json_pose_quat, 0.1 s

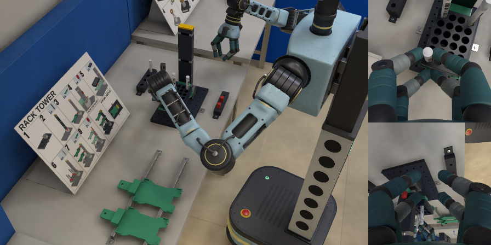R 422 -87 155, 3 37 -93, -100 8 0, 22, tips 19 -19 131, 19 19 131, -19 20 131, -19 -20 131. L 492 233 142, 32 -55 -77, -86 -50 0, 8, tips 18 10 131, 19 -15 131, -19 -4 131, -19 7 131. Base. Camera -171 1162 1117, 38 -61 -70, -85 -53 0
{"right": {"position": [0.422, -0.087, 0.155], "rotation": [0.141, -0.666, 0.721, 0.129], "gripper": 0.022, "thumb": [0.019, -0.019, 0.131], "index": [0.019, 0.019, 0.131], "middle": [-0.019, 0.020, 0.131], "ring": [-0.019, -0.020, 0.131]}, "left": {"position": [0.492, 0.233, 0.142], "rotation": [0.166, 0.816, -0.470, 0.292], "gripper": 0.008, "thumb": [0.018, 0.010, 0.131], "index": [0.019, -0.015, 0.131], "middle": [-0.019, -0.004, 0.131], "ring": [-0.019, 0.007, 0.131]}, "base": [0.000, 0.000, 0.000]}

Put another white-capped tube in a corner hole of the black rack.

{"right": {"index": [0.019, 0.019, 0.130]}, "left": {"position": [0.491, 0.233, 0.140], "rotation": [0.164, 0.817, -0.471, 0.290], "gripper": 0.000, "thumb": [0.018, 0.002, 0.128], "index": [0.019, -0.002, 0.126], "middle": [-0.019, 0.008, 0.125], "ring": [-0.019, -0.005, 0.125]}}
